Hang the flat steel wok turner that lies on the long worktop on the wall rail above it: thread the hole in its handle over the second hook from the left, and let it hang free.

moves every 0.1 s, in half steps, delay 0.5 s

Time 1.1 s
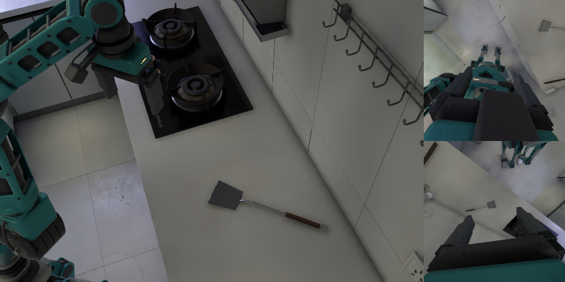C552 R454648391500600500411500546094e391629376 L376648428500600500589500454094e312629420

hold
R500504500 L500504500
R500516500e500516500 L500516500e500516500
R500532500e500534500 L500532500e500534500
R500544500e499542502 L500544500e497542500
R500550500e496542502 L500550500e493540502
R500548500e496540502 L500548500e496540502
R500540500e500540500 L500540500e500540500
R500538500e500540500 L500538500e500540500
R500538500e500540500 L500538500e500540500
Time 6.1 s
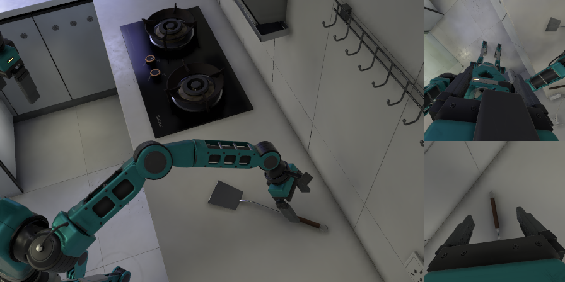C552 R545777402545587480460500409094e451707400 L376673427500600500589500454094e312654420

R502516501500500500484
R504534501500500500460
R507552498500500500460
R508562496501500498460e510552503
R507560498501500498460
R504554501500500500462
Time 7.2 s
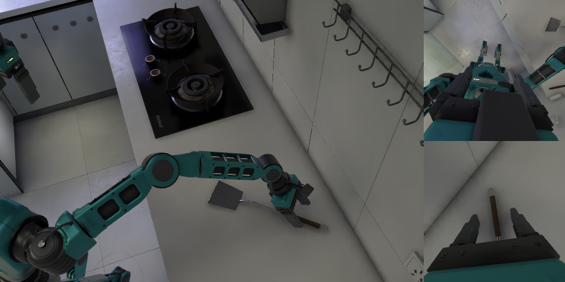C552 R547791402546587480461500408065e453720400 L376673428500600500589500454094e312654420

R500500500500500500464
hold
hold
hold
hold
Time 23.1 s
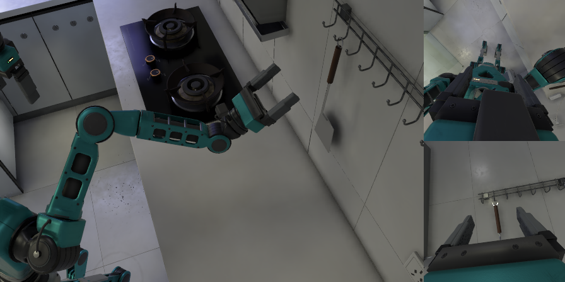C552 R532678430576440525531500405094e420688413 L376673428500600500589500454094e312654420

hold
hold
hold
hold
hold
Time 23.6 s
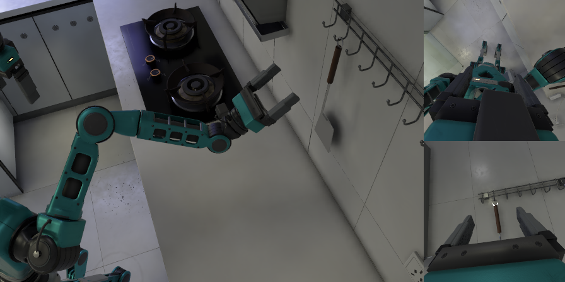C552 R532678430576440525530500405094e420688413 L376673428500600500589500454094e312654420

hold
hold
hold
hold
hold
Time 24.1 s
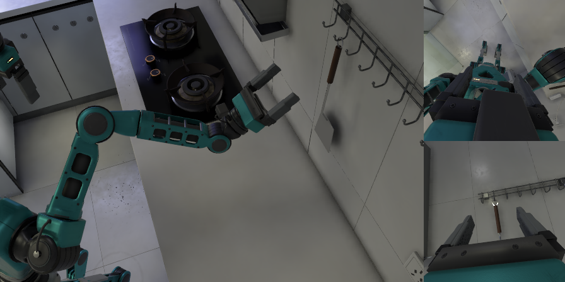C552 R532678430576440525530500405094e420688413 L376673428500600500589500454094e312654420

done
